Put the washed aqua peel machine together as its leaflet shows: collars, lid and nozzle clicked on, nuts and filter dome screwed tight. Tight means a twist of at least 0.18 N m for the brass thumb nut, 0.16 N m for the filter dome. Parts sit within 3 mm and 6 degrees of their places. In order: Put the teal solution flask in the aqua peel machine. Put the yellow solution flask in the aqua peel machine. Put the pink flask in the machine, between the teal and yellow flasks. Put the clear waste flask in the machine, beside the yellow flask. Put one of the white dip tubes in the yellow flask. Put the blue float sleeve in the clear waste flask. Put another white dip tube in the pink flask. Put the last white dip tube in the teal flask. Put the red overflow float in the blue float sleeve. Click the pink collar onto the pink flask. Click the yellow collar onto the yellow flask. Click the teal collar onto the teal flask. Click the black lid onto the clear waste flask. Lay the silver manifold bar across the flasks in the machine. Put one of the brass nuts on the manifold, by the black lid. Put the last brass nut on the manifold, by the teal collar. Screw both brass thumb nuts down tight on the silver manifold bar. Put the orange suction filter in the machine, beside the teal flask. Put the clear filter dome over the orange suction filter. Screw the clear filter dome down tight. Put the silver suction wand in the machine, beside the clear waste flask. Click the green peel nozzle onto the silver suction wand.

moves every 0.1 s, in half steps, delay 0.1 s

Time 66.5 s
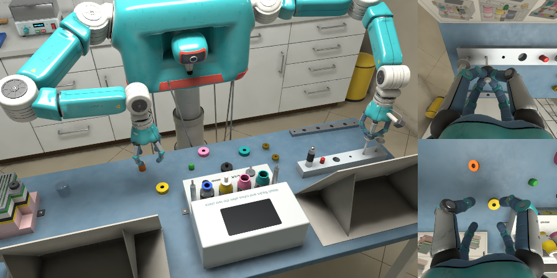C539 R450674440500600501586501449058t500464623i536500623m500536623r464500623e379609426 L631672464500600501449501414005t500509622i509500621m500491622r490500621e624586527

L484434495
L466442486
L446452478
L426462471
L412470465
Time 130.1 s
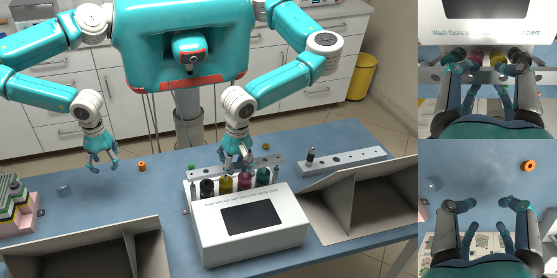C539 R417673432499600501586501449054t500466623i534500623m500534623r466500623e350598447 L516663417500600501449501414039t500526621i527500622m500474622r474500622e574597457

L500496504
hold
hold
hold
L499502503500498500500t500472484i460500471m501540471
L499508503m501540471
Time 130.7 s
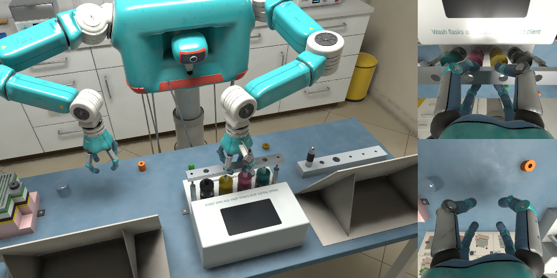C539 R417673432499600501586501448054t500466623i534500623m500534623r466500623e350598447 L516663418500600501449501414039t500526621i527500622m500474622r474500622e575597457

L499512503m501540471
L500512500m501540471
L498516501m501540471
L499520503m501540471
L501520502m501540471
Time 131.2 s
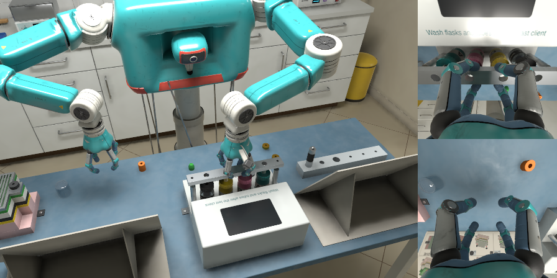C539 R417673432499600501586501448054t500466623i534500623m500534623r466500623e350598447 L516667417500600501449501414039t500526621i527500622m500474622r474500622e574600457

L501516502m501540471
L499508503m501540471
Lm501540471
Lm501540471
Lm501540471
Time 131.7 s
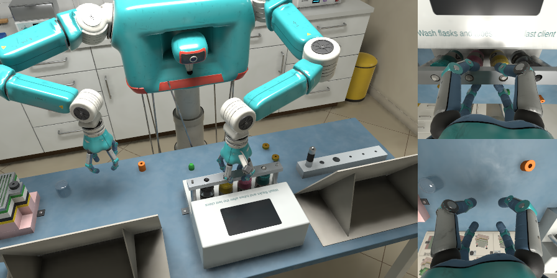C539 R417673432499600501586501448054t500466623i534500623m500534623r466500623e350598447 L516671418500600501449501414039t500526621i527500622m500474622r474500622e573602458

L499498503t500478489i467500481m501532481r533500481
Lt500492498i487500496m501512496r512500496
Lt500501500i501500500m500499500r499500500
Lt500502500i502500500m500498500r498500500
Lt500503500i503500500m500497500r497500500
Lt500503500i503500500m500497500r497500500
Lt500507501i507500501m500493501r493500501
Lt500508501i508500501m500493501r493500501
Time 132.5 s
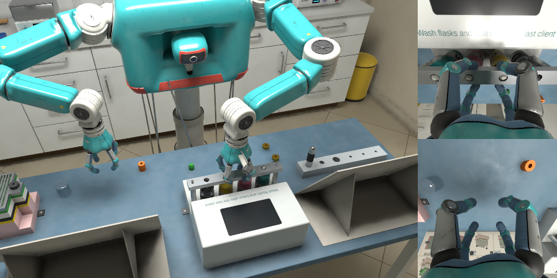C539 R417673432499600501586501448054t500466623i534500623m500534623r466500623e350598447 L516671418500600501449501414047t500530622i530500622m500470622r470500622e574602458

Lt500505501i505500501
hold
L500494500
L500480500
L501464502t500496500i496500500m500504500r504500500
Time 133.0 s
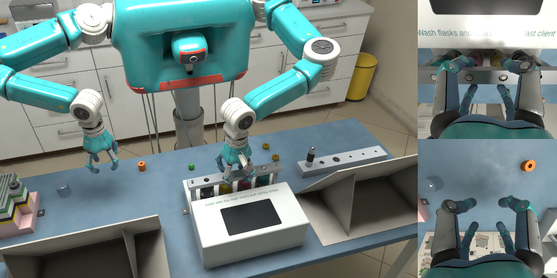C539 R417673432499600501586501448054t500466623i534500623m500534623r466500623e350598447 L516671418500600501449501414060t500537623i537500623m500464623r464500623e573602458

L506450511t500495500i495500500m500505500r505500500
L509446522t500495500i495500500
L518460538t500495500i495500500m500505500r505500500
L527482556t500496499i494500499m500505499r505500499
L536504574t500485495i479500492m500521493r521500493
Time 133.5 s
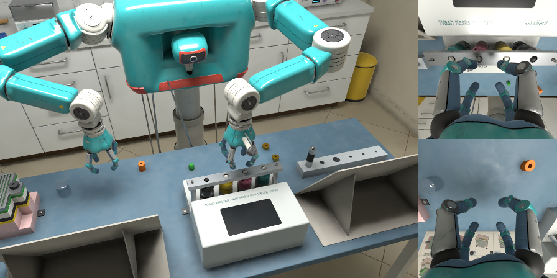C539 R417673432499600501586501448054t500466623i534500623m500534623r466500623e350598447 L519660424500600501449501414048t500530623i531500623m500469623r469500623e579596459

L544520585t500496499i494500499m500506499r506500499
L544534590t500503502i504500502m500496502r496500502
L542544586t500507503
L542548584t500504501e547516543
L542550584e545520547
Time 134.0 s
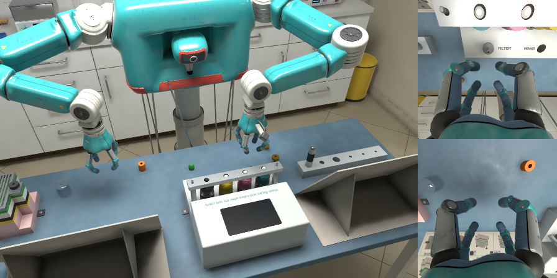C539 R417673432499600501586501448054t500466623i534500623m500534623r466500623e350598447 L531669447500600501449500414042t500528623i527500623m500473623r473500623e595599470

L542550584i501500500m500499500r499500500
L542550584
L542550582
L542552582499502498500
L539552579
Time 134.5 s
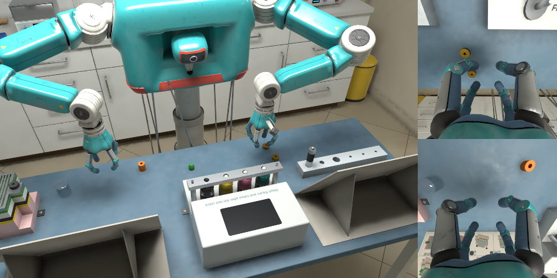C539 R417673432499600501586501448054t500466623i534500623m500534623r466500623e350598447 L542683469500600501449501414044t500529623i529500623m500471623r471500623e607606485

L534548570500500500500
L524542546
L512534523
L505520509
hold
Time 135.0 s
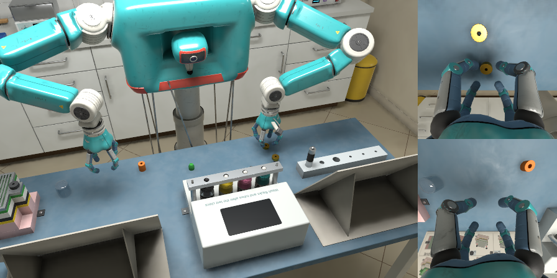C539 R417673432499600501586501448054t500466623i534500623m500534623r466500623e350598447 L549695483500600501449500414044t500529623i529500623m500471623r471500623e613612498

hold
hold
L500510500e496502493
L500524500
R500498500 L500526500
L500522500
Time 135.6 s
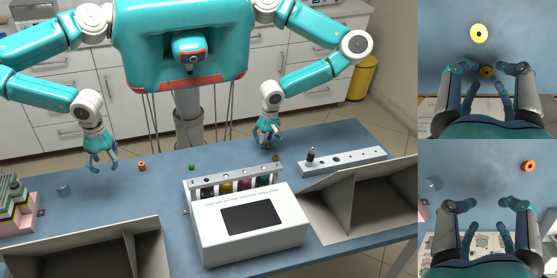C539 R417673432499600501586501448054t500466623i534500623m500534623r466500623e350598447 L549698483500600501449501414044t500529623i529500623m500471623r471500623e613614497

L499512503
L499502503
hold
Lt500496500i495500500m500504500r504500500
Lt500489500i489500500m500511500r511500500
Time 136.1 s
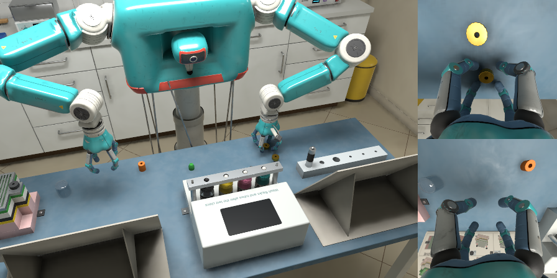C539 R417673432499600501586501448054t500466623i534500623m500534623r466500623e350598447 L549702483500600501449501414044t500529623i528500623m500471623r471500623e612616498

Lt500492498i487500496m500513496r513500496
Lt500498500i497500500m500503500r503500500
Lt500498500i497500499m500503499r503500499
Lt500486494i481500491m500518491r518500491
Lt500475484i466500475m500534476r534500476
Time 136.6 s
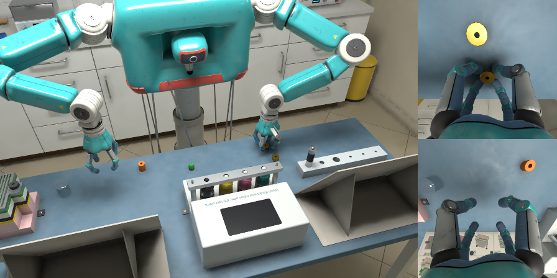C539 R417673432499600501586501448054t500466623i534500623m500534623r466500623e350598447 L549702483500600501449500414025t500520622i518500622m500481622r481500622e612616498

Lt500472479i462500466m500537468r538500467
L500494500t500474482i464500469m500535471r536500470
L500482500t500475482m500535470r536500470
L496466497i464500469r536500469
L486452487
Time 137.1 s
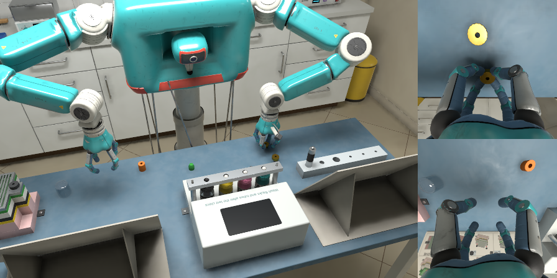C539 R417673432499600501586501448054t500466623i534500623m500534623r466500623e350598447 L549700482500600501449500414017t500515621i515500621m500485620r484500621e612615498

L475444473
L459448456
L447454442e460490433
L441458434e451490427
L437458431e446492431
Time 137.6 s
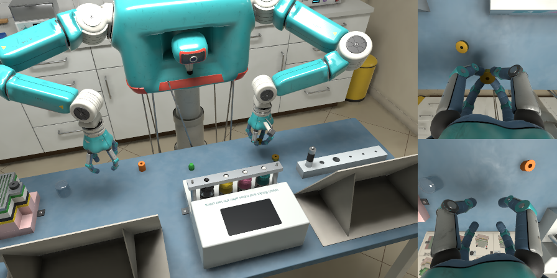C539 R417673432499600501586501448054t500466623i534500623m500534623r466500623e350598447 L539686471500600501449500414017t500515620i515500621m500485620r484500621e607611487

L436460429e444490435
L436460429e441486438
L437460431
L437458431
L437458431
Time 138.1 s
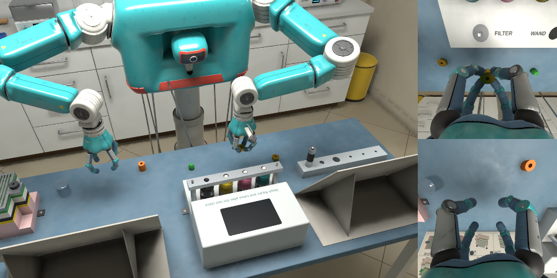C539 R417673432499600501586501448054t500466623i534500623m500534623r466500623e350598447 L523677453500600501449501414017t500515620i515500621m500485620r484500621e592607469

L437460431
L437460431
L437460431
L437460431
L436460429498500501500
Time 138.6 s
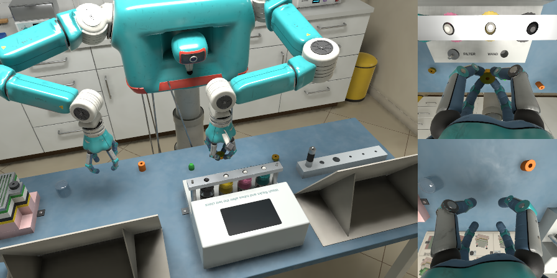C539 R417673432499600501586501448054t500466623i534500623m500534623r466500623e350598447 L504666432500600501449501414017t500515620i515500621m500485620r484500621e573602458

L436466429
L437472431
L445484441
L455496452
L472508467
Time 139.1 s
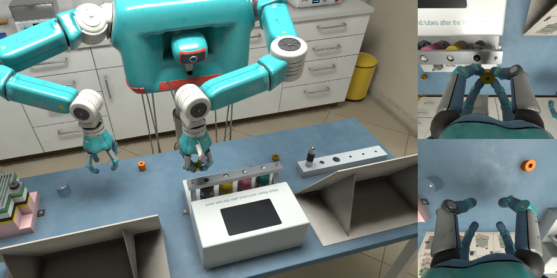C539 R417673432499600501586501448054t500466623i534500623m500534623r466500623e350598447 L488659413500600501449501414017t500515620i515500621m500485620r484500621e550598452

L487516484
L497512495
L500502500
L499498503
hold
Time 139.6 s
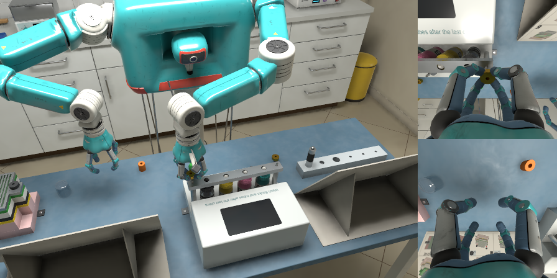C539 R417673432499600501586501448054t500466623i534500623m500534623r466500623e350598447 L485662410500600501449501414017t500515620i515500621m500485620r484500621e542599452

L501498502
L503506501497500499500
L504514503
L502514504497500499500
L501512502
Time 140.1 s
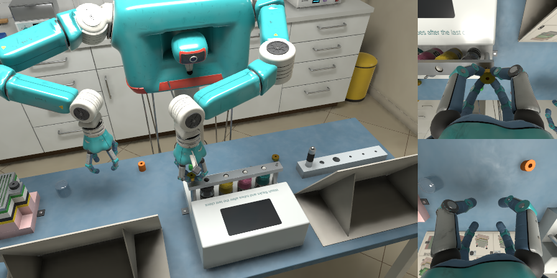C539 R417673432499600501586501448054t500466623i534500623m500534623r466500623e350598447 L485665410500600499449500414017t500515620i515500621m500485620r484500621e543600452

L500510500
L500508500
hold
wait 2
Lt500487492i479500487m500521487r521500487
Lt500501500i499500500m500501500r501500500
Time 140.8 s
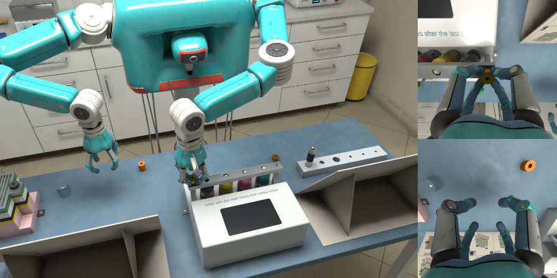C539 R417673432499600501586501448054t500466623i534500623m500534623r466500623e350598447 L485667410500600499449499414018t500516621i515500621m500485621r484500621e543602452

Lt500501500i501500500m500499500r499500500
Lt500502500i502500500m500498500r498500500
Lt500503500i503500500m500497500r497500500
hold
L499498503t500501500
Lt500501500i503500500m500498500r498500500
L499488503t500503501i504500501m500496501r496500501
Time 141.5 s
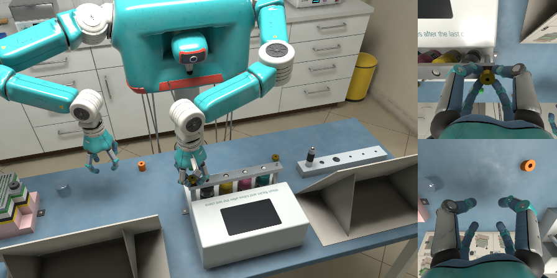C539 R417673432499600501586501448054t500466623i534500623m500534623r466500623e350598447 L485667410500600499449499414026t500520621i519500621m500480621r480500621e543602452

L501472502t500504502i505500502m500495502r496500502
R508494498t500505500i495500500m500496500r504500500 L502456504t500507502i507500502m500493502r493500502
R524490494 L509442509t500506501m500494501
R545484488m500496500r504500500 L520448517i504500500
R568476478t500508497i489500497m500489497r511500497e552514448 L533468528
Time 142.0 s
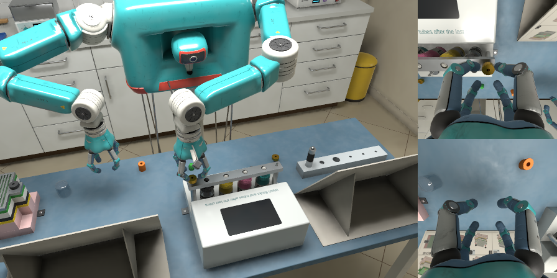C539 R420673431499600501586501449048t500470623i531500623m500531623r469500623e351599445 L486659410501600498449499414040t500527623i526500623m500474623r474500623e545597452

R585470472t500501500i499500500m500499500r502500500e570516439 L548490540
R594466469m500501501 L563508553503500501500r499500500
R599466469t500497501 L574522561
R600466471r498500501 L577528566
R598466472 L577530566
